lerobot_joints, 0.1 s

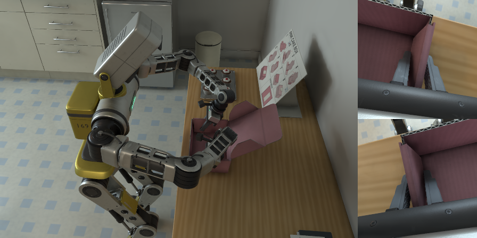R joints 86 18 -104 82 -67 87 -120, 382 -55 34, -45 1 -89, 0 100 1, 22. L joints 75 40 -88 91 100 -100 53, 381 184 34, -45 0 -89, -1 100 0, 23. Torso joints 384. Base. Camera 377 -956 1140, -7 73 -68, 100 9 -1
{"right_j1.pos": 86.4, "right_j2.pos": 18.3, "right_j3.pos": -103.7, "right_j4.pos": 81.8, "right_j5.pos": -67.0, "right_j6.pos": 87.4, "right_j7.pos": -119.9, "right_grip.pos": 20, "left_j1.pos": 75.3, "left_j2.pos": 39.8, "left_j3.pos": -87.7, "left_j4.pos": 91.2, "left_j5.pos": 99.9, "left_j6.pos": -99.7, "left_j7.pos": 52.9, "left_grip.pos": 21, "t1.pos": 384.2, "forward.pos": 0.0, "left.pos": 0.0, "turn_left.pos": 0.0}

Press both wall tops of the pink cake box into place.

{"right_j1.pos": 85.1, "right_j2.pos": 17.1, "right_j3.pos": -103.6, "right_j4.pos": 78.8, "right_j5.pos": -65.5, "right_j6.pos": 89.6, "right_j7.pos": -121.8, "right_grip.pos": 20, "left_j1.pos": 74.7, "left_j2.pos": 38.7, "left_j3.pos": -88.1, "left_j4.pos": 88.8, "left_j5.pos": 101.3, "left_j6.pos": -101.1, "left_j7.pos": 52.0, "left_grip.pos": 20, "t1.pos": 411.2, "forward.pos": -0.1, "left.pos": 0.0, "turn_left.pos": 0.0}
